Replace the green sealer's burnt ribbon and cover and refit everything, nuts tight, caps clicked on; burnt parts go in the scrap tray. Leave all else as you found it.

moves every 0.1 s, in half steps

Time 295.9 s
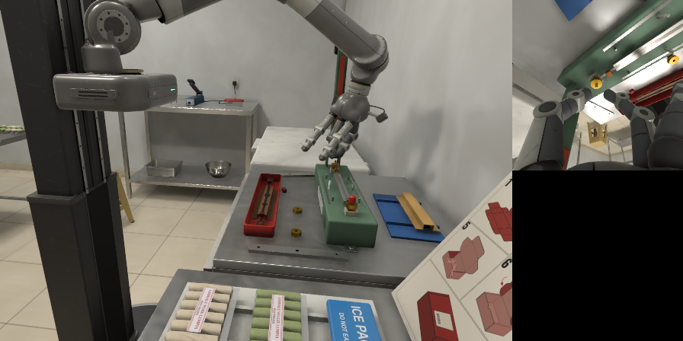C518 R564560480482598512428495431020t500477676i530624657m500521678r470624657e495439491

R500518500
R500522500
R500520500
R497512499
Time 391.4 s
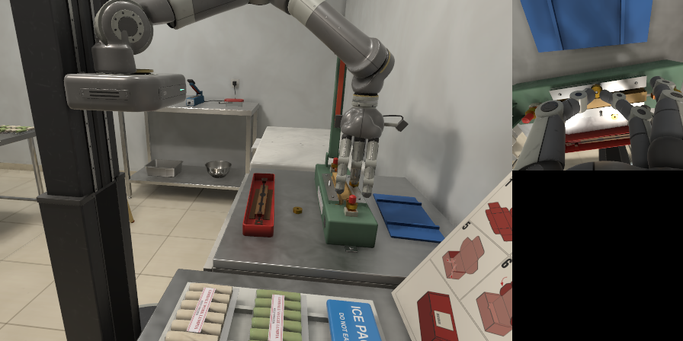C518 R567566442500600500457500410006t500484674i530597675m500513676r470595676e502445496

R499506503500610500500e499550541
R499506503500610500500
R499506503500610500500
R501506502500612500500
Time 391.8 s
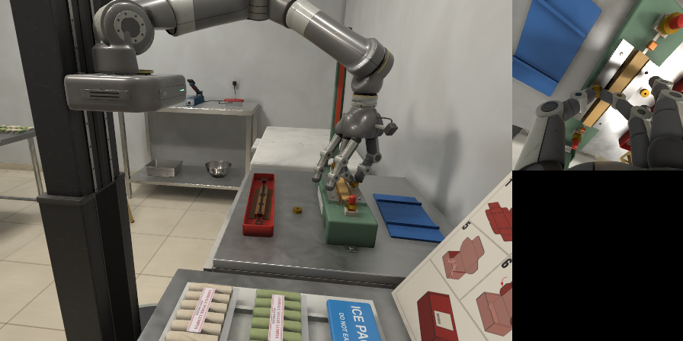C518 R566566443500600500404500472006t500484674i530596676m500513676r470595676e502454504

R501506502500610500500e498554530
R501506502500608500500
R501506502500606500500
R502506499502606499500
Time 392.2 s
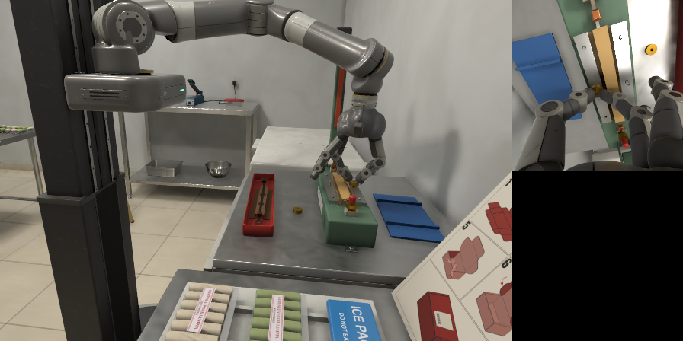C518 R566566443500600500414500551006t500484674i530596676m500513676r470595676e501465510

R502506499502604499500i500499500
R502500499500570500500t500500501i500504497m500499500r500506497e498538513
R500492500500526500500t500496501i500516491m500503501r500518490
R500492500500506500500t500494502i500522487m500506502r500522487
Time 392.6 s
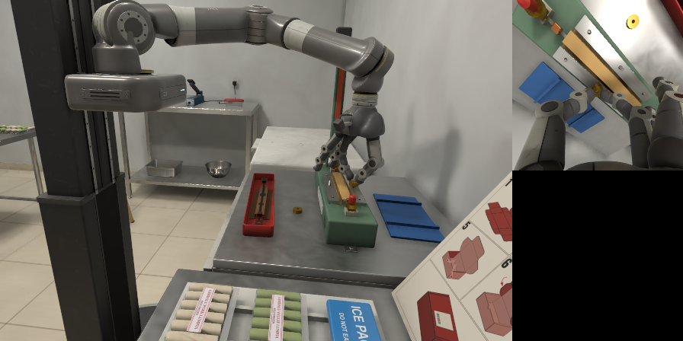C518 R567565443500600500442500581009t500482674i530606671m500515676r470606670e500471512

Rt500494502i500521486m500507502r500521486
Ri500515489r500515489
R500500500
R500500500500496500500t500503500m500498500
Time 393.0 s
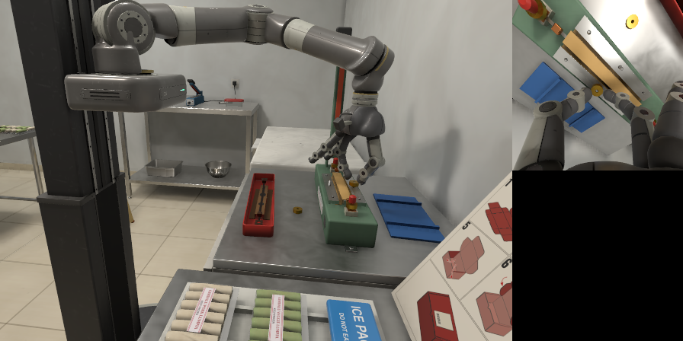C518 R567565443500600500442500581019t500478676i530623658m500520678r470624657e500471512

R499498498500462500500t500503499m500496499r500500499
R499500498500420500500t500502500m500498500
R499500498500400500500t500502499m500498499r500499500
R499500498500396500500t500501500m500500501r500501499
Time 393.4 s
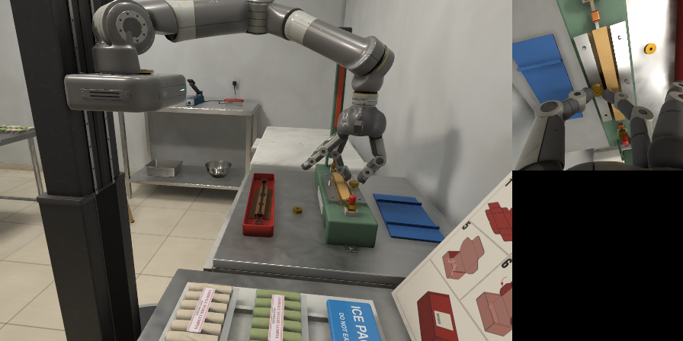C518 R566565443500600500406500534014t500480676i530623659m500518677r470623657e501464510

R500498500500394500500t500502500m500498500r500501500
R500498500500394500500t500504499i500499501m500494498r500499502e501456477
R502498499500394500500t500500501i500502498m500499500r500500501
R502500499500390500500
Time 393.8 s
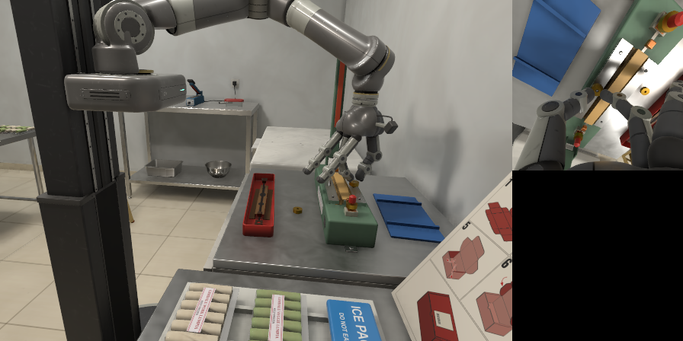C518 R567565443500600500411500454009t500482676i530622659m500515677r470624658e501453504

R499500498500390500500t500498500m500503501
R499500498500390500500t500499500i500503497r500502498e499460469
R500498500500390500500
R500500500500390500500
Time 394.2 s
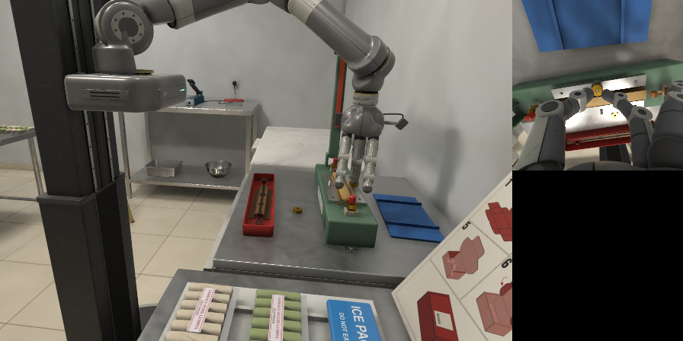C518 R567565443500600500467500406013t500481676i530622659m500517678r470623659e502444496

R502500499500390500500
R500500500500388500500i500504496e499466460
R500498500500388500500
R500498500500390500500
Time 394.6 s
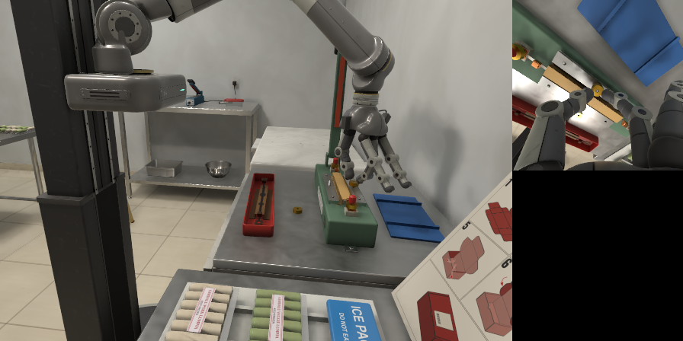C518 R567565443500600500550500414013t500481676i530622659m500517678r470623659e501436486

R500500500500390500500
R500500500500390500500e497476456
R500500500500390500500
R499500503500390500500
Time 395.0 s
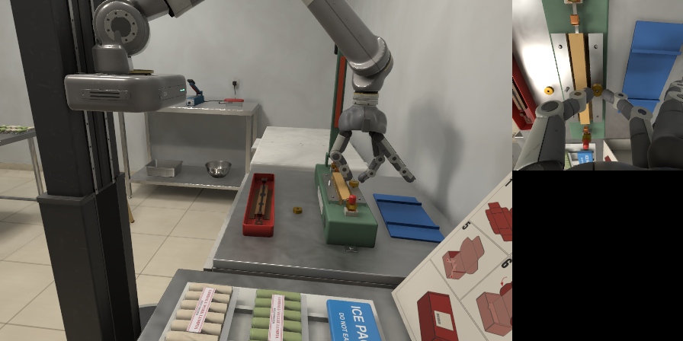C518 R567565443500600500600500492013t500481676i530622659m500517678r470623659e501430476

R500500500500390500500
R500498500501390502500e497486456
R498500501501390502500
R500500500500390500500
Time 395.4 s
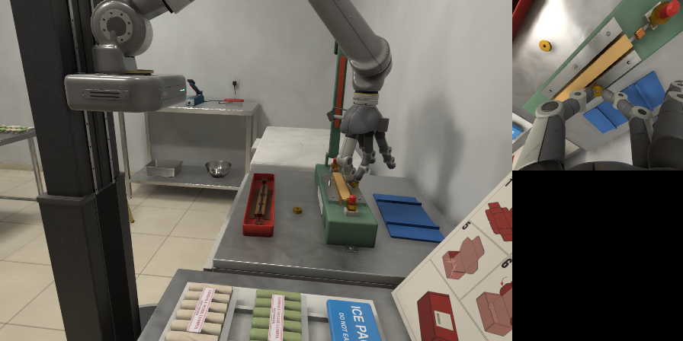C518 R567565443500600500571500570013t500481676i530622659m500517678r470623659e500426465

R499500498500390500500
R498500501500390500500
R500500500500390500500e495494462
R500500500500390500500
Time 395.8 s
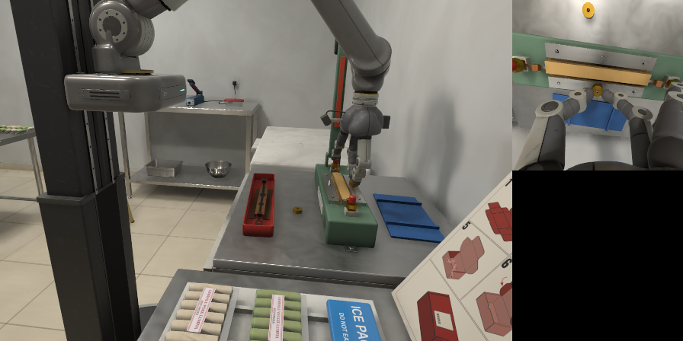C518 R567565443500600500493500600013t500481676i530622659m500517678r470623659e499425455

R498504501500416500500
R499510498500462500500
R500512500500518500500
R501508502500572500500
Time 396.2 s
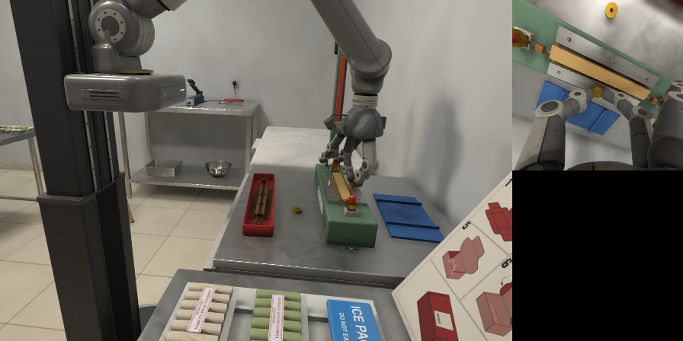C518 R567566443500600500480500598013t500481676i530622659m500517678r470623659e499425452

R500506500500604500500
R500504500500614500500e506508549
R500504500500614500500
R500504500500614500500m500499501
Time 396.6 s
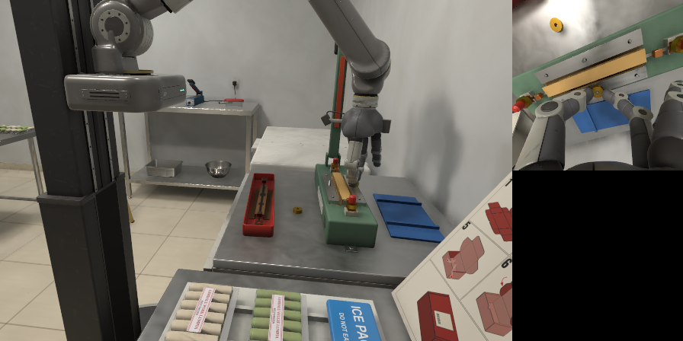C518 R567566443500600500560500580014t500480676i530622659m500518678r470623659e500426461

R500504500500614500500e507514551
R500504500500614500500
R500504500500614500500m500498500
R500504500500614500500t500501500
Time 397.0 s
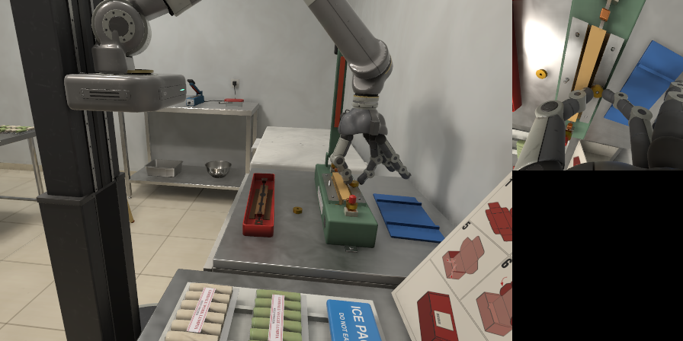C518 R567566443500600500600500506014t500480676i530622659m500518679r470623659e501429471

R500504500500614500500e503524553
R500504500500614500500m500497499
R500504500500614500500
R499504498500614500500e502530551
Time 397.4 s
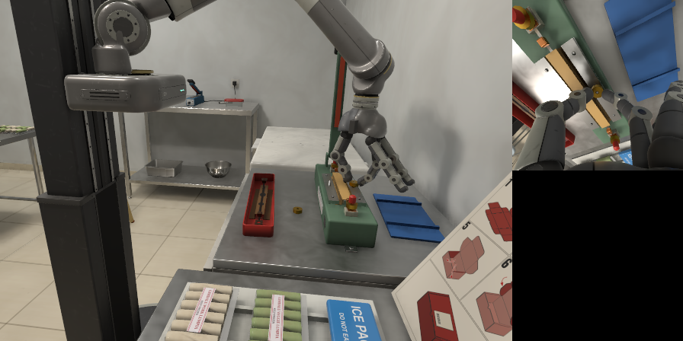C518 R567566443500600500570500429014t500480676i530622659m500518678r470623659e502434482

R500504500500614500500
R500504500500614500500t500502499
R500504500499614498500m500497499
R500504500499612498500e500542550
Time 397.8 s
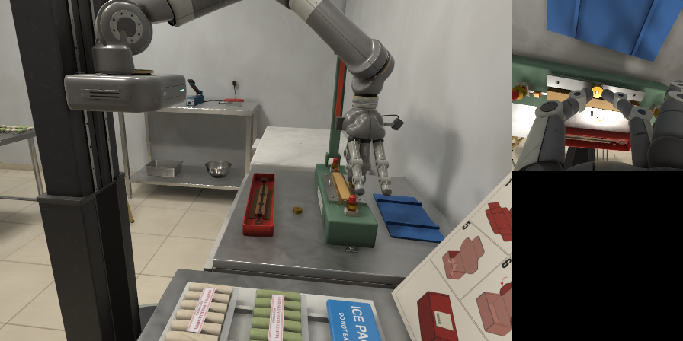C518 R567566443500600500492500400014t500480676i530622659m500517678r470623659e502441492

R500504500500612500500
R500504500500614500500
R500504500500614500500
R500504500500610500500e498550539
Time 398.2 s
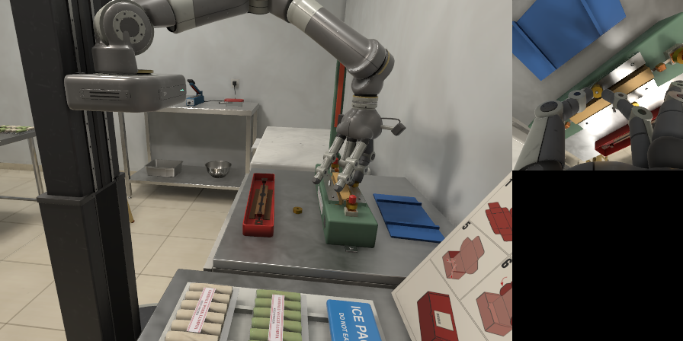C518 R566566443500600500426500432014t500480676i530622659m500517678r470623659e502450501

R500504500500608500500t500503499
R500504500500608500500
R500504500500608500500
R500504500500608500500m500497499
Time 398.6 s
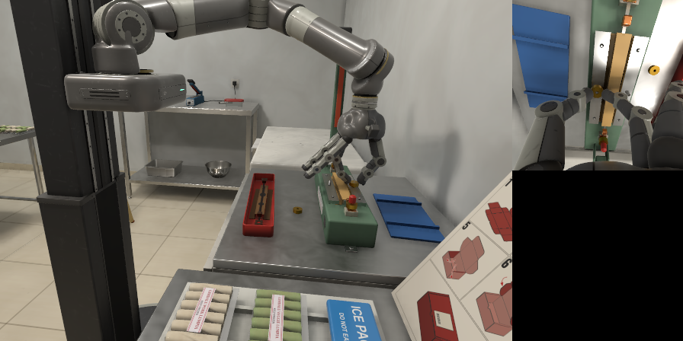C518 R567566443500600500402500517014t500480676i530622659m500517678r470623659e502460507

R500504500498610501500e495556528
R500504500500610500500t500504499
R500502500500598500500t500499500m500501500
R500494500500558500500m500502500
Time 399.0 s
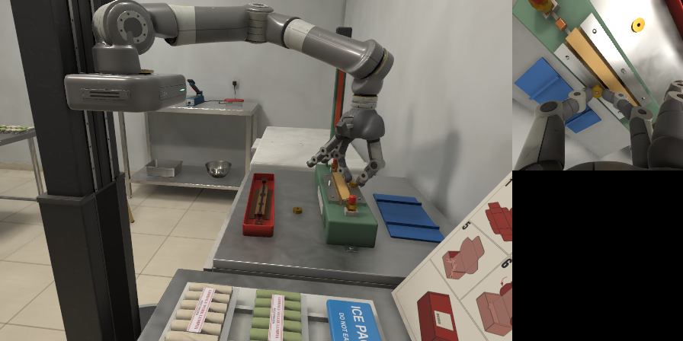C518 R567566443500600500435500576014t500480676i530622659m500518678r470623659e501470512

R500488500t500498500m500502499
R500490500m500502500
Rt500498500m500502500
hold
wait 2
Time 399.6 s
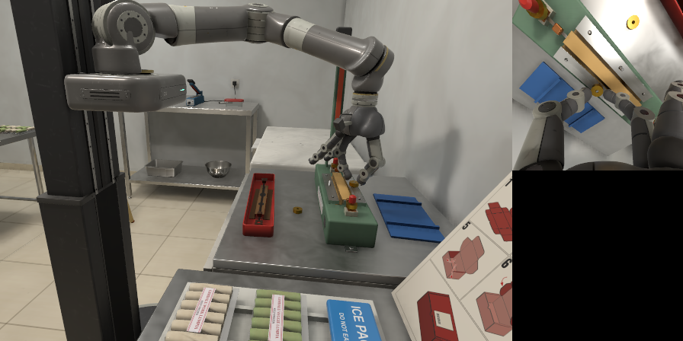C518 R567565443500600500441500581020t500477676i530622659m500520678r470623659e500470512

R500498500500494500500t500501500i500503498r500502498
R500500500500456500500m500498500
R499500498500414500500t500502500e502466487
R499498498500398500500i500500499m500498499r500502498
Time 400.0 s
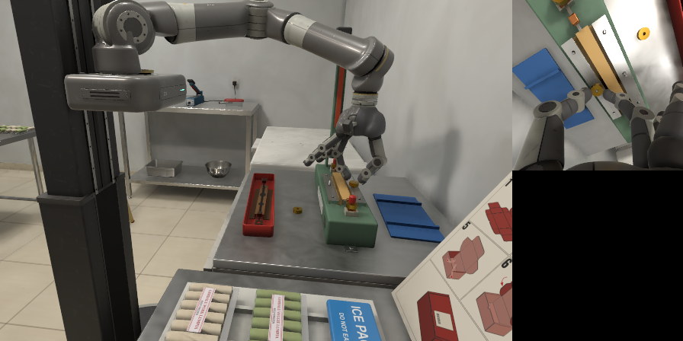C518 R567565443500600500424500565018t500478676i530624658m500520678r470622659e501466511

R499498498500394500500i500501500m500499500
R500500500500394500500t500502500m500498500
R502500499500394500500t500504498i500497503m500494498r500500499e503460476
R502500499500394500500t500501500i500500501m500501500r500503497
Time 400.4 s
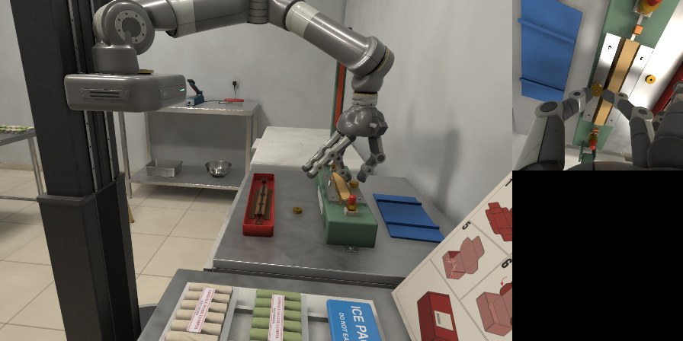C518 R566565443500600500401500489015t500480676i530625657m500518677r470621660e501456505

R499500498500392500500t500502499i500499501m500498499r500503497
R499498498500390500500t500499501i500502499m500502501r500506495
R500498500500390500500t500502500i500498501m500497500r500504496
R500500500500388500500t500504499i500493506m500493498r500499501
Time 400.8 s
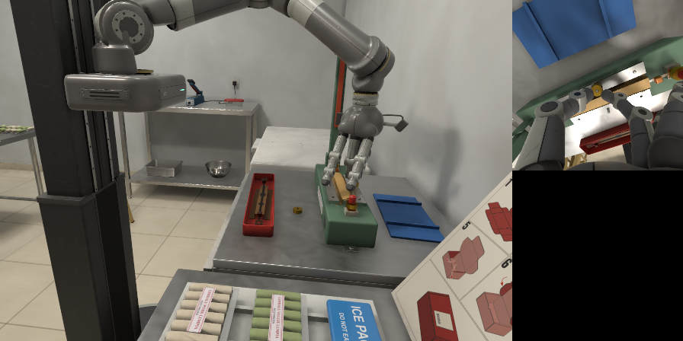C518 R567565443500600500451500413012t500481675i530624658m500516677r470621660e502445497

R500500500500390500500t500500501i500495504m500501501e499464464
R502498499500390500500i500503497r500505496
R500500500500390500500t500498501i500510491r500505496
R500500500500390500500i500511490r500505496
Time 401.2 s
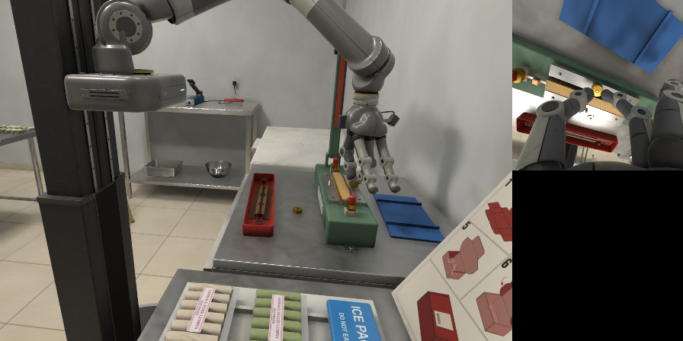C518 R567565443500600500534500406012t500481676i530617664m500516678r470622660e502437488

R500500500500390500500r500503497
R501498502500390500500i500505496e498474458
R501498502500390500500i500505496r500502498
R500500500500388500500r500504496
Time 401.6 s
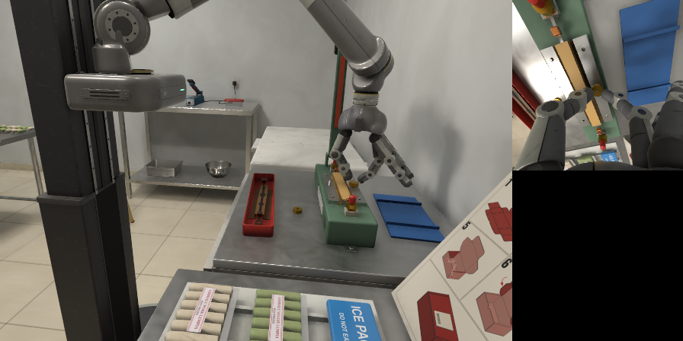C518 R567565443500600500589500455012t500481676i530623659m500517678r470622660e501431478

R500500500500390500500i500501499r500504496
R498500501500390500500i500501499e497484456
R498500501500390500500r500504496
R498500501500390500500
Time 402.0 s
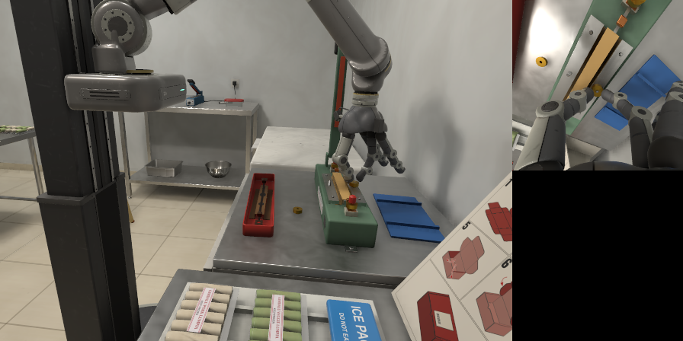C518 R567565443500600500588500548012t500481676i530623658m500517678r470622660e500427467

R499498498500390500500
R499500498500390500500
R500500500500390500500e497496461
R500500500500390500500
